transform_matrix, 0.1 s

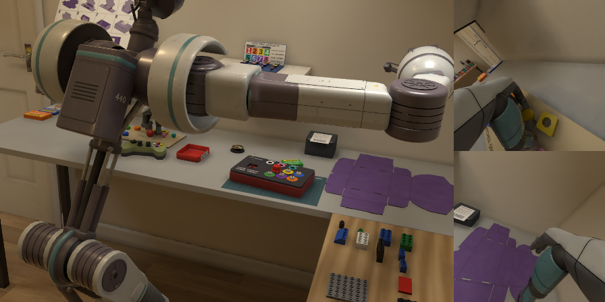R 713 -635 282, 0 1 -100, 99 -16 0, 119, tips 21 -14 152, 30 130 154, 6 130 155. L 762 452 7, 0 0 -100, -33 -94 0, 13, tips 24 -33 133, 26 -79 135, 9 -54 92. Base. Camera -881 -785 729, 83 43 -36, 48 -88 5
right matrix: 0.162 0.987 -0.001 0.713 0.987 -0.162 0.005 -0.635 0.005 -0.002 -1.000 0.282; gripper: 0.119; thumb: 0.021 -0.014 0.152; index: 0.030 0.130 0.154; middle: 0.006 0.130 0.155
left matrix: 0.944 -0.330 0.000 0.762 -0.330 -0.944 0.001 0.452 0.000 -0.001 -1.000 0.007; gripper: 0.013; thumb: 0.024 -0.033 0.133; index: 0.026 -0.079 0.135; middle: 0.009 -0.054 0.092
base: 0.000 0.000 0.000

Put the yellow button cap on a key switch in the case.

right matrix: 0.162 0.987 -0.001 0.714 0.987 -0.162 0.005 -0.635 0.005 -0.002 -1.000 0.282
left matrix: 0.944 -0.330 -0.001 0.762 -0.330 -0.944 0.001 0.452 -0.001 0.000 -1.000 0.008; gripper: 0.000; thumb: 0.025 -0.042 0.129; index: 0.028 -0.071 0.131; middle: 0.009 -0.054 0.088
